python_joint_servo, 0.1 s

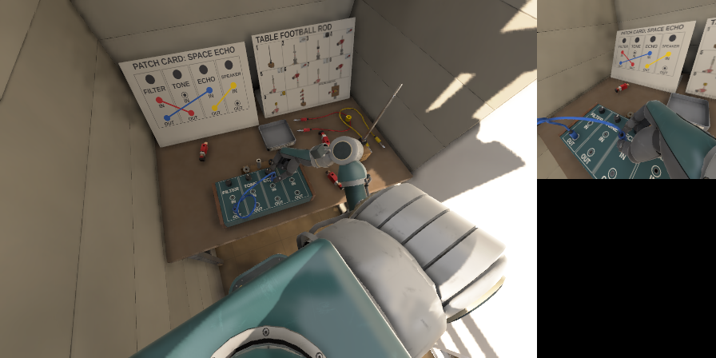R joints -18 12 30 126 69 -87 2, 343 -193 858, -8 68 -73, 99 10 -2, 2, tips 16 36 124, 17 59 126, 7 45 63, -10 43 56, -22 42 51. Torso joints 696. Head -30 63. Camera 105 -35 1398, 39 -22 -89, -50 -87 0
arm.servo_j([-0.320, 0.214, 0.531, 2.201, 1.200, -1.517, 0.033])
arm.gripper.move(0.002)
arm.move_thumb(0.016, 0.036, 0.124)
arm.move_index(0.017, 0.059, 0.126)
arm.move_middle(0.007, 0.045, 0.063)
arm.move_ring(-0.010, 0.043, 0.056)
arm.move_little(-0.022, 0.042, 0.051)
torso.move(0.696)
head.move(-0.522, 1.098)

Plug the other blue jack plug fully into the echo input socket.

arm.servo_j([-0.314, 0.223, 0.522, 2.204, 1.185, -1.526, 0.052])
arm.gripper.move(0.000)
arm.move_thumb(0.018, 0.051, 0.119)
arm.move_index(0.019, 0.042, 0.120)
arm.move_middle(0.007, 0.045, 0.062)
